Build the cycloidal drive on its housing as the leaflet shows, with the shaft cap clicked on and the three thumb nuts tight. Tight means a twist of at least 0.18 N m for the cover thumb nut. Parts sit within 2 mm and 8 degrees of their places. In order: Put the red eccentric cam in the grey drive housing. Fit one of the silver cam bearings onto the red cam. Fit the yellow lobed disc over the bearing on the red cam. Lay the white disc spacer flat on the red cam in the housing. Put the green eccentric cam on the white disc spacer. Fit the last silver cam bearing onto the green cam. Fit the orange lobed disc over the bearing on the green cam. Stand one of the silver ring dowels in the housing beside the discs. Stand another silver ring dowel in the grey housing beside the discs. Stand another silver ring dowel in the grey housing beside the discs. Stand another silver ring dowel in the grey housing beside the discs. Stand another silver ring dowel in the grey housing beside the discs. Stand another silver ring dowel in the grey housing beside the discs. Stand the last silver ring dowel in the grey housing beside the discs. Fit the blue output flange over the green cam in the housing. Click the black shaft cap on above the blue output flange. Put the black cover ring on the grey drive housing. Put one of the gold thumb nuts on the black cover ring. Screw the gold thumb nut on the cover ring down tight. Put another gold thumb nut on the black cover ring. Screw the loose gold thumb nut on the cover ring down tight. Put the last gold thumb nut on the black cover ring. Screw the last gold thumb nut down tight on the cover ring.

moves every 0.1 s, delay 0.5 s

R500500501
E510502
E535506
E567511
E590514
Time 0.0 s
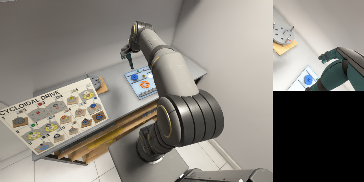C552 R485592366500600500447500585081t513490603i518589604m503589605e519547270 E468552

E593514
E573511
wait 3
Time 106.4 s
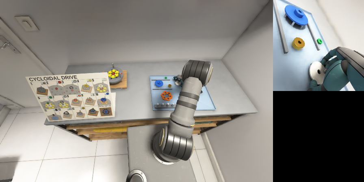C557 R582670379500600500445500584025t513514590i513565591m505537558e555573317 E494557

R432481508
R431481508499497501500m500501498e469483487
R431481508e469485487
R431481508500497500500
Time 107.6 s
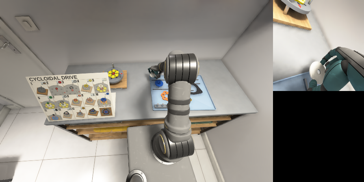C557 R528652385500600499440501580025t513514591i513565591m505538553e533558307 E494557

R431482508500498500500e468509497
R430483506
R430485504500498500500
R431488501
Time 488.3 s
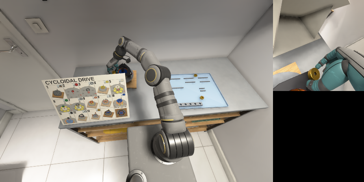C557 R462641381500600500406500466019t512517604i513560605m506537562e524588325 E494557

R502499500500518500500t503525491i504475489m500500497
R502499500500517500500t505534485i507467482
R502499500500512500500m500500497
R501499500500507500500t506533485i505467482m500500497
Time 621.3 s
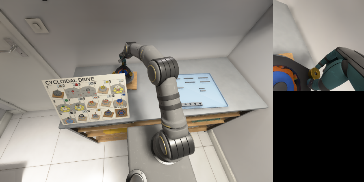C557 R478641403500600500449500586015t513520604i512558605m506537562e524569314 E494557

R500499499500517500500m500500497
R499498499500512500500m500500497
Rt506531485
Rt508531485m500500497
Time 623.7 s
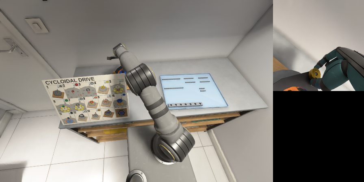C557 R478641403500600501507499600010t507524604i515555605m506538553e506571306 E494557

Rt504496501i498504500m500498506
Rt504499501i499500500m500500505
Rm500501504
Rt502501500
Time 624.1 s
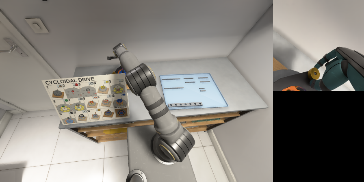C557 R478641403500600501507499600015t507521604i515558605m506538553e505571306 E494557

hold
hold
R501493500t500494500i499506500
R501486500i500507500
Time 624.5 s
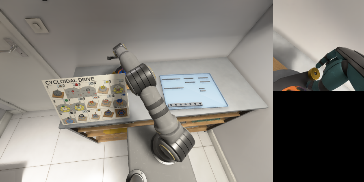C557 R478641403500600501507499600021t511516605i513563605m506536560e505571306 E494557

R505475498499496500500t500494500i500506500
R510469495499492499500
R517468491499486500500
R523472488500482500500
R526476486500479500500
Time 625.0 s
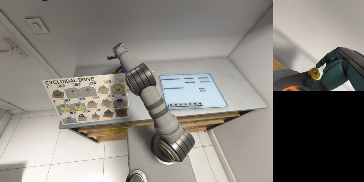C557 R478640403500600500507500600024t513514605i513565605m506537562e505571306 E494557

R527478486500478500500
R527478485499478500500
R527478485499478500500
R526479486500479500500
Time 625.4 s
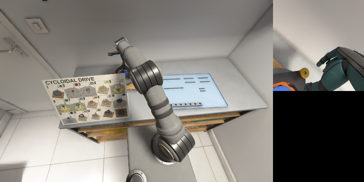C557 R481631402500600500497500600030t513510605i513569605m506537562e510566305 E494557

R524481487500480500500
R521484490500483500500
R517487492499486500500
R513491494499489500500
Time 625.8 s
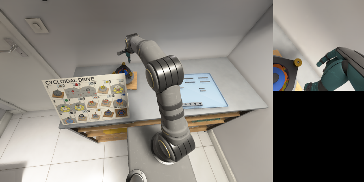C557 R489624397500600500474500596031t513510605i513569605m506537562e521558301 E494557

R509494495499492500500
R505496497
hold
R501499500
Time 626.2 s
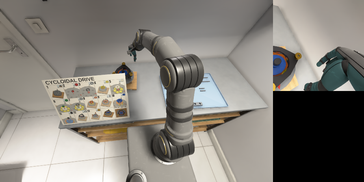C557 R497618393501600500454500589031t513510605i513569605m506537562e530554297 E494557

hold
hold
hold
hold
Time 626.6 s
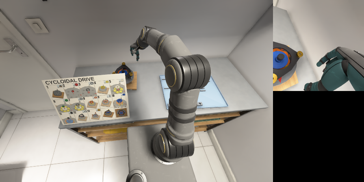C557 R499616391501600500446501584031t513510605i513569605m506537562e533553296 E494557

hold
hold
hold
hold
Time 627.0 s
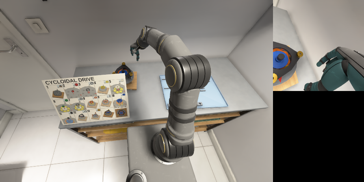C557 R500616391501600500446501584031t513510605i513569605m506537562e533553296 E494557

hold
hold
hold
hold
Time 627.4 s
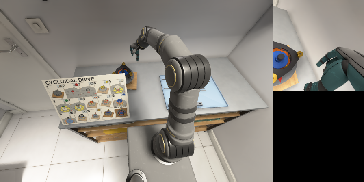C557 R500616391501600500446501584031t513510605i513569605m506537562e533553296 E494557

done
